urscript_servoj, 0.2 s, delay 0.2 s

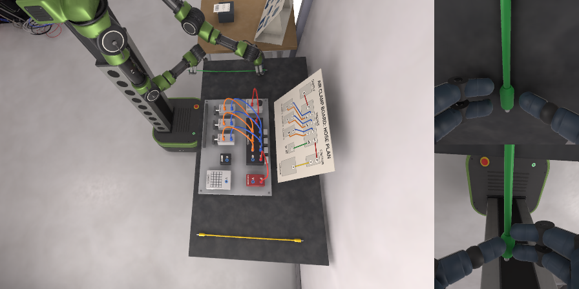R joints -45 -5 100 40 -86 133, 245 72 844, -33 -10 -94, 17 -98 5, 4, tips 0 -9 127, 12 12 131, -12 12 132. L joints -20 36 39 -43 -73 -57, 705 75 827, 33 -9 -94, 11 99 -5, 24, tips 0 21 130, 12 -20 131, -12 -20 130. Torso joints 700. Base. Camera 597 -849 2014, -12 33 -94, 99 5 -11
servoj([-0.7810, -0.0850, 1.7427, 0.7060, -1.5024, 2.3225]) # right
rq_move(247) # right
set_thumb([0.000, -0.009, 0.127]) # right
set_index([0.012, 0.012, 0.131]) # right
set_middle([-0.012, 0.012, 0.132]) # right
servoj([-0.3486, 0.6351, 0.6856, -0.7457, -1.2682, -0.9878]) # left
rq_move(207) # left
set_thumb([0.000, 0.021, 0.130]) # left
set_index([0.012, -0.020, 0.131]) # left
set_middle([-0.012, -0.020, 0.130]) # left
set_torso([0.700])
set_base([0.000, 0.000, 0.0000])

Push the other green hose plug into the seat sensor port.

rq_move(255) # right
set_thumb([0.000, -0.002, 0.123]) # right
set_index([0.012, 0.005, 0.127]) # right
set_middle([-0.012, 0.003, 0.127]) # right
servoj([-0.3488, 0.6442, 0.6555, -0.7497, -1.2533, -0.9726]) # left
rq_move(212) # left
set_thumb([0.000, 0.018, 0.130]) # left
set_index([0.012, -0.018, 0.131]) # left
set_middle([-0.012, -0.018, 0.130]) # left
